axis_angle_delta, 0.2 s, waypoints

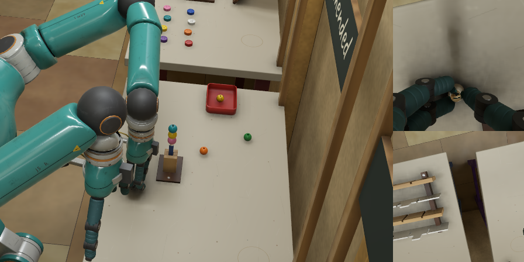R 498 -263 307, 0 0 -100, 0 100 0, 126, tips 0 -75 146, 12 74 147, -12 74 147. L 455 104 18, 0 -1 -100, 9 100 -1, 7, tips 0 13 146, 12 -12 147, -12 -11 147. Base. Camera 741 -940 1150, -11 74 -66, 97 22 8

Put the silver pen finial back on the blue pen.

right position: 0.0 0.0 0.0
left position: 0.0 0.0 0.1; gripper: 0.0; thumb: 0.0 -0.8 -0.3; index: 0.0 0.6 -0.2; middle: 0.0 0.4 -0.2
